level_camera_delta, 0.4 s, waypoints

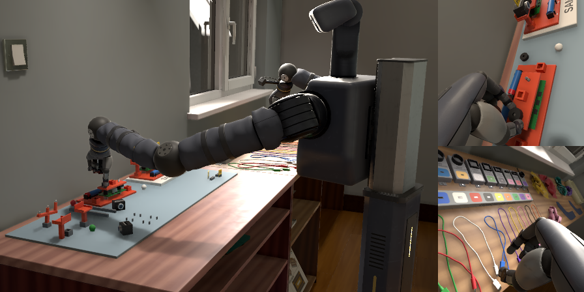R 243 340 2162, 8 100 4, -27 -1 96, 13, tips 15 27 124, 15 66 126, 7 44 74, -10 40 66, -22 39 60. L -362 478 1651, -1 100 0, 26 0 -97, 8, tips 16 -29 124, 15 -61 126, 7 -44 66, -10 -40 58, -21 -40 53. Base. Camera 551, 0 21 98, 100 -2 0

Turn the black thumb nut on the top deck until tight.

R500500500500500500499t500500500i500500500m500500500r500500500l500500500 L501498499500500500501t500502500i500498500m500500499r500500500l500499500 B500500500
